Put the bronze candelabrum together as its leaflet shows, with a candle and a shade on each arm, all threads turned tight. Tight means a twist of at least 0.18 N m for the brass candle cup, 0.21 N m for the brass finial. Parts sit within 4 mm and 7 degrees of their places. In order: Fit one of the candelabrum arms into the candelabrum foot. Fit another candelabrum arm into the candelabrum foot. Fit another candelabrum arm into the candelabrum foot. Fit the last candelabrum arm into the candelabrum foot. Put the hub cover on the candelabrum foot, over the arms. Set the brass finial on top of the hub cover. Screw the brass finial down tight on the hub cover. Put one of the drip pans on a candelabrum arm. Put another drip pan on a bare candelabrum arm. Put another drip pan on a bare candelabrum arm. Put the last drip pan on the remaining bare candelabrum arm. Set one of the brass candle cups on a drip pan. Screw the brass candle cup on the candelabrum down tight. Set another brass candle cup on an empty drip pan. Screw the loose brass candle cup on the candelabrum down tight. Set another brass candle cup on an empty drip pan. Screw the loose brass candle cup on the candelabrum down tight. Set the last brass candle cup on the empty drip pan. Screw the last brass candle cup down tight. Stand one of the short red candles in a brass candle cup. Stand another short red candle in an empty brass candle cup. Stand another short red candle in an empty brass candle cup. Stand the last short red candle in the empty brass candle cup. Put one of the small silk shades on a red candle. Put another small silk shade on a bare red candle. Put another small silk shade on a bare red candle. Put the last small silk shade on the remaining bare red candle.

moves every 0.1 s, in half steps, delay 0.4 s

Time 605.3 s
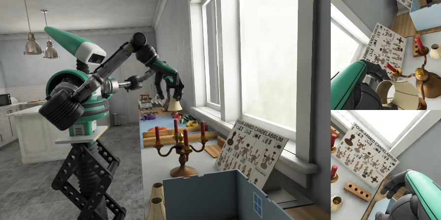C509 R502520450500600500598500522034t515522624i524572626m506571625r490540566l479539559e422521405 L511535557498600500427498569045t515483625i524423625m506423625r490459559l478460554e444510639

L500530500
L500530500
L501532502
L500530500
L498528501
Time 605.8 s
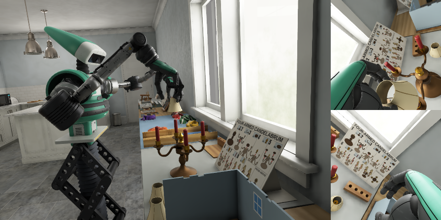C509 R502520450500600500598500522034t515522624i524572626m506571625r490540566l479539559e422521405 L511538557498600500427499569045t515483625i524423625m506423625r490459559l478460554e444512639

L500522500
L500516500
L499512498
L498512501
L498514501
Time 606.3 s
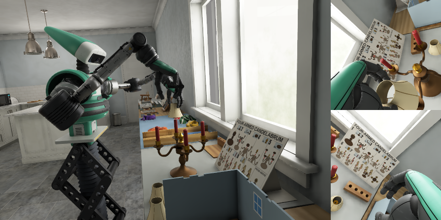C509 R502520450500600500598500522034t515522624i524572626m506571625r490540566l479539559e422521405 L511546558498600500427498569045t515483625i524423625m506423625r490459559l478460554e443515640

L500516500
L500518500
L500516500
L500512500
L500506500
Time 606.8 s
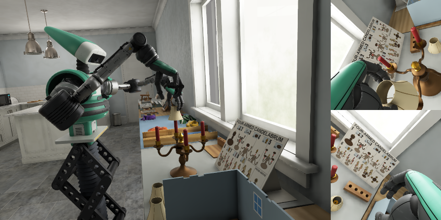C509 R502520450500600500598500522034t515522624i524572626m506571625r490540566l479539559e422521405 L511550558498600500427498569045t515483625i524423625m506423625r490459559l478460554e442516640

hold
hold
hold
Lt500497500i500501500m500501500
Lt501500500i500501500m500501500
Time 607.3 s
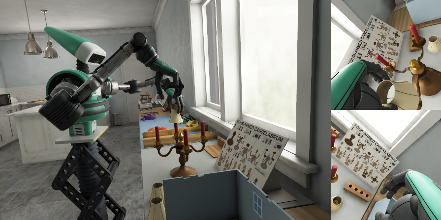C509 R502520450500600500598500522034t515522624i524572626m506571625r490540566l479539559e422521405 L511553558498600500427498569045t515483625i524423625m506423625r490459559l478460554e442517640

Lt500501500i500499500m500499500
Lt500502500i500498500m500498500
Lt500502500i500497500m500497500
Lt500503500i500497500m500497500
Lt500504500i500496500m500496500r500501503l500501502
Lr500502503l501502503
Lm500498500r500502503l501502503
Lr500500502l501501502
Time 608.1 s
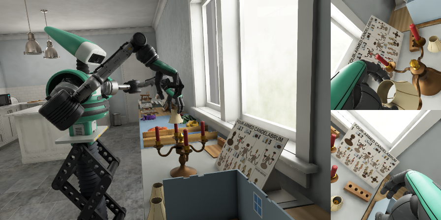C509 R502520450500600500598500522034t515522624i524572626m506571625r490540566l479539559e422521405 L511553558498600500427498569050t515486625i524420625m506421625r490459559l478460554e442517640

R501508502m501501500 L500490500r500500502l500500502
R503526508 L500474500r500500502
R506550513t500498500i500502500m500502500 L500460500r500500502
R509574518500498500500 L499454498l500499501
R513590523t501497500i500503500m500503500 L497454502r500499501
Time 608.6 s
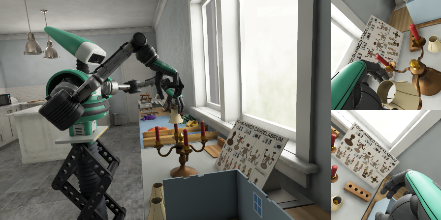C509 R502521450500600500598500522034t515522624i524572626m506571625r490540566l479539559e421521405 L511553558498600500427498569057t515489625i524417625m506417625r490460563l479462558e442517640

R513600527500496500500 L497454509e496478505
R513606527t500497500i500503500m500503500 L494462523l501500501
R511608528501498497500 L488472537
R513608527501498497500t500497500i499503500m500503500 L481478555
R513606530500496500500 L476478576
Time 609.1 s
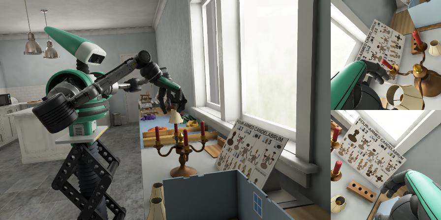C509 R504540455500600500597500523040t515520624i524575626m506575625r490540566l479539559e417523404 L510542558498600500427499569057t515489625i524417625m506417625r490460566l478461559e443513640

R514606529500496500500t500497500i500503500m500503500 L471476594
R513608527 L467476603502500499500
R513608527499498498500t500496501i500503500m500503500 L464474605
R513606527t500497501 L464474605500500500500
R512600526500498500500t500497500i500502500m500502500 L465472607
